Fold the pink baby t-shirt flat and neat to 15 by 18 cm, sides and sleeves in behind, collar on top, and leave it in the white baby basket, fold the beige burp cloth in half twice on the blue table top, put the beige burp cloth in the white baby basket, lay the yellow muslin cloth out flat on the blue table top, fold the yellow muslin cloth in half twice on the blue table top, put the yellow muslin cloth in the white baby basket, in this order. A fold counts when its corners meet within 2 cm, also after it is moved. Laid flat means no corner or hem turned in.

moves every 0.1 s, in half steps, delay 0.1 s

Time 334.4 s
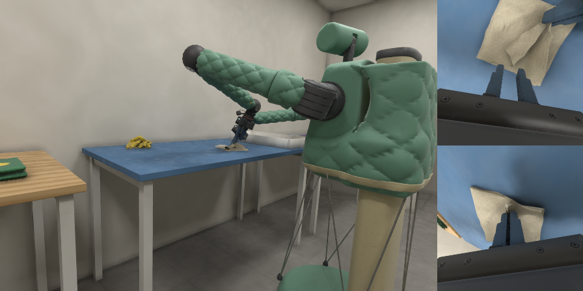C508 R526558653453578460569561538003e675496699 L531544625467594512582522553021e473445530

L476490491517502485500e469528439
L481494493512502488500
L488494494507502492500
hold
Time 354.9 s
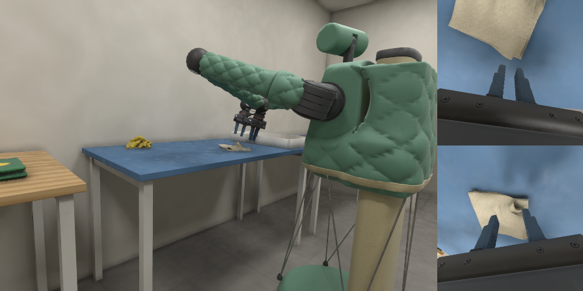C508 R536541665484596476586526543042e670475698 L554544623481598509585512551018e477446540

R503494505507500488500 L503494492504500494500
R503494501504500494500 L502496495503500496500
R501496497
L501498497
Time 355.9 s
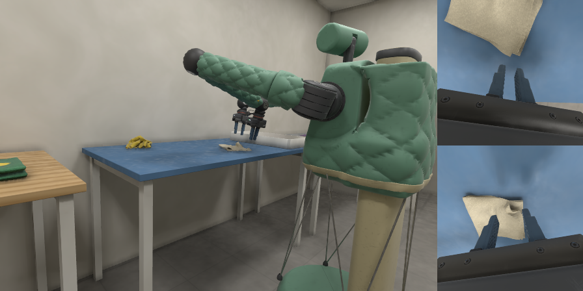C508 R536541665489597479588519544042e666472697 L555544622483598510585509552018e476447538

R499508483509498491491 L499506503501502497503
R498510477511496490500 L497508504502500499500
R498512477513496490496 L496510506504500498500
R499514479513498490500 L497510508503500496500
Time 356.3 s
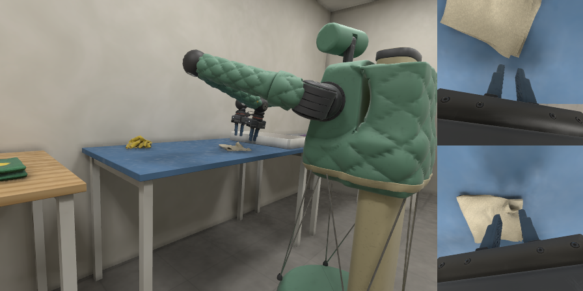C508 R536543661495599486588511547026e659470696 L554546624485598511586507551021e475449538

R498514481511498490500 L497510508
R498514486509498491500 L497512508501500497500
R499514489506498493500e469500495 L497514508503500496503
R501516493 L495514509503500496500
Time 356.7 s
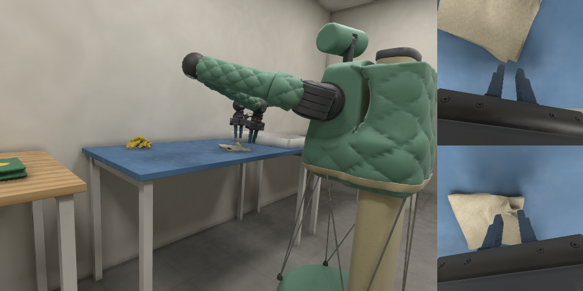C508 R535547658503600493587501549026e653468695 L553549626487598512586505551021e474453538

R500514496500500500497 L495512509503500496504
R501518497 L499510507503500496500
R499518498 L498508505
R501516497 L498508505501500497500
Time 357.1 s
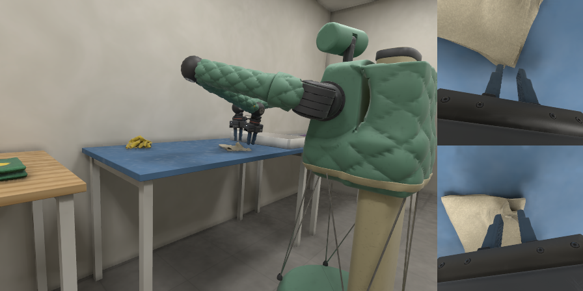C508 R535551658503600493587500549023e653471695 L553553628490598514586502551025e473455539

R501514497 L497506504
R501510497 L496504502502500499500
R499506498502500499493
R499502498502498499500 L502498499
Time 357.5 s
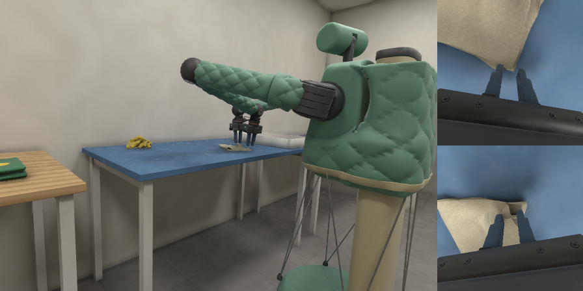C508 R535555658503600494587500549016e652472696 L552554629491598515586501551025e473457538

R500498496501496502493 L502498499
R501498497501496502500
R501498497500496500495
R498496496500496500500
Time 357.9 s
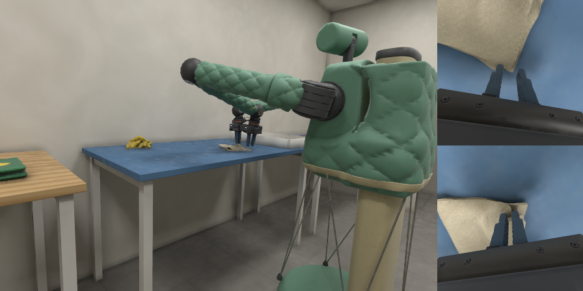C508 R535555658503600494586500551000e652472696 L552555630491598515586501551025e473457539

R499496498500494500500
R501496497500494500500
R501498497500496500500
hold
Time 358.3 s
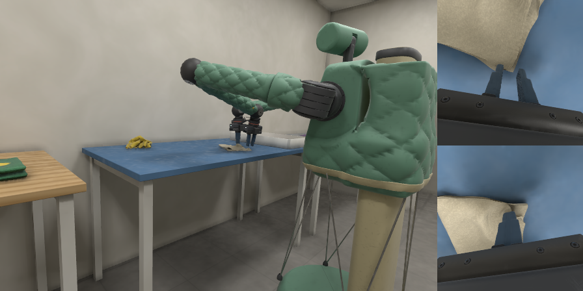C508 R535555658503600494584501555000e652473696 L552555630491598515586501551025e473457539

hold
hold
R501492497500500500509e490500498
R501488497500500500518
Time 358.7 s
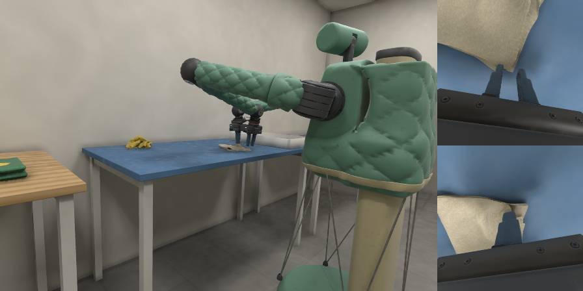C508 R535555658503600494583501555000e652472696 L552555630491598515586501551025e473457539

R499484498
R499484498500500500520
R501486497
R501488497
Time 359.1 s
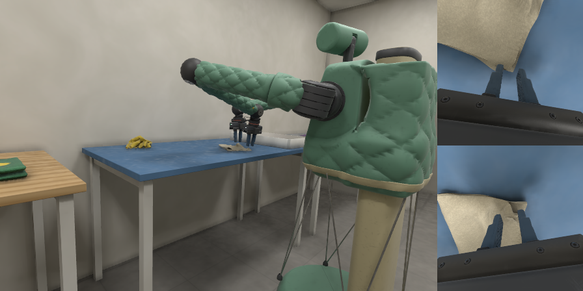C508 R535552658503600494583501555028e653471695 L552555630491598515586501551025e473457539

hold
hold
hold
R497496493500502500497
R494496487500502500489
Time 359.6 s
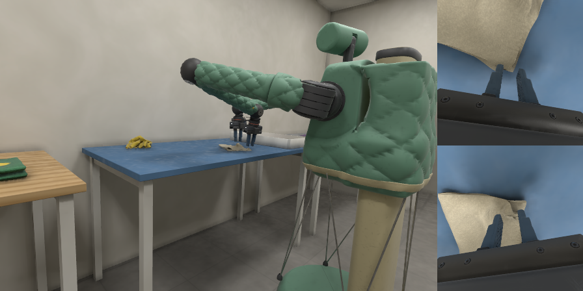C508 R535552658503600494584501555028e652470695 L552555630491598515586501551025e473457539

R490498483503504501500
R487498482503506501489
R485498478503506501500
R485500478502506499500e471504494
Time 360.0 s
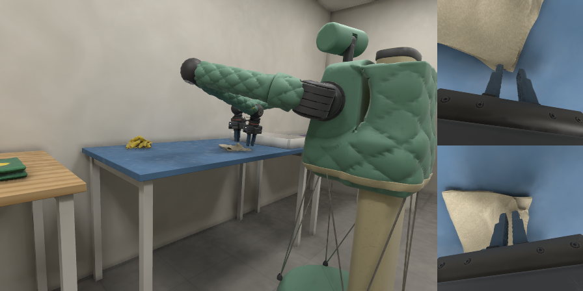C508 R533552655503600495585501552008e649470695 L552555629491598515586501551025e473457539

R487502482500504500500e472500493
R491502486501504502492e478506495
R495504489
R497508493
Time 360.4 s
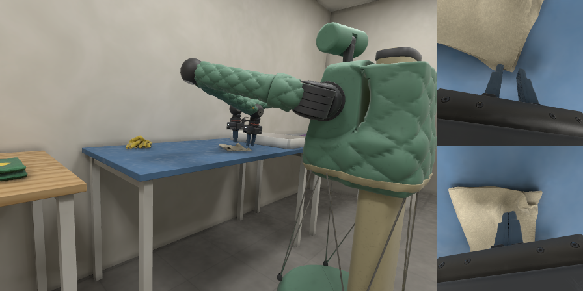C508 R530553651502600495587500549000e646470694 L552554630491598515586501551025e473457539

R497514495
R498518496
R498516496
R501510497
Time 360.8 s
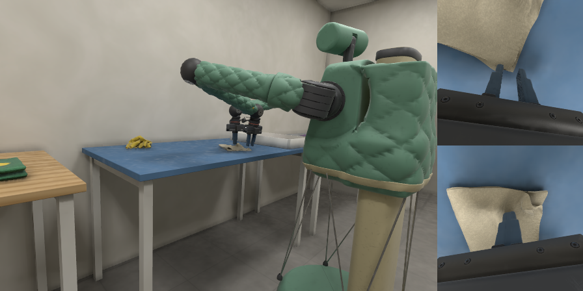C508 R530557651502600495587501549000e645472694 L552555630491598515586501551025e473457539

R502504499
R503500501
R507496506
R511496508
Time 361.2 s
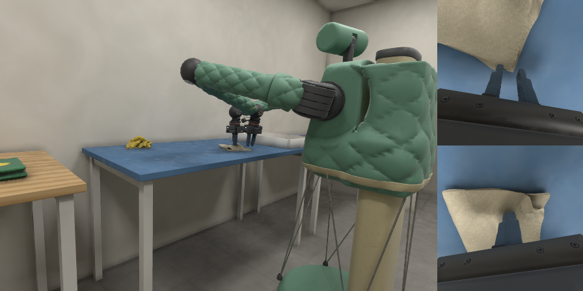C508 R530558651502600495587501549000e646473694 L552555629491598515586501551025e473457539

R512496512
R515498513
R516498515
R515498513
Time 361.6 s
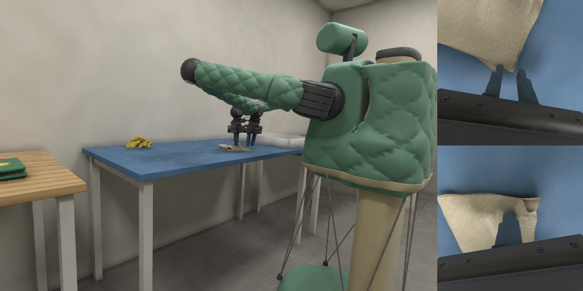C508 R533558654502600495587501549000e650473695 L552555630491598515586501551025e473457539

R515496513e507500501
R515496513
R512496512
R511498510
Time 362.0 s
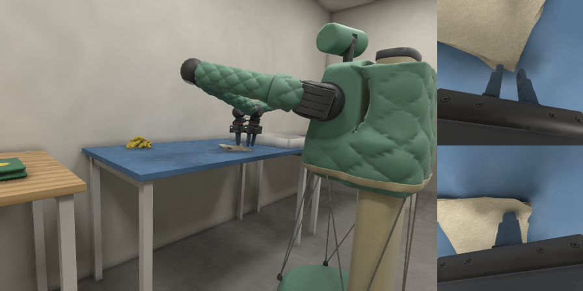C508 R537558658502600495587501549000e653472696 L552554629491598515586501551025e473457539

R514498511
R514498511
R514498511
R514498511
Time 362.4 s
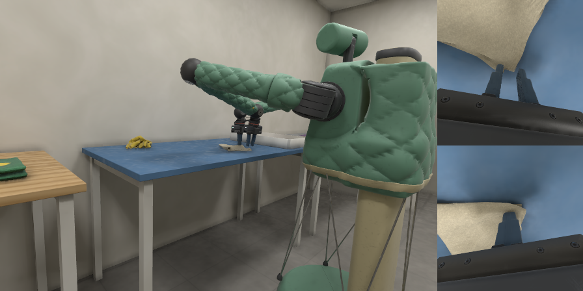C508 R540558661502600495587501549000e657473696 L552555630491598515586501551025e473457539

R512498512
R512498512
R511498510
R509496509
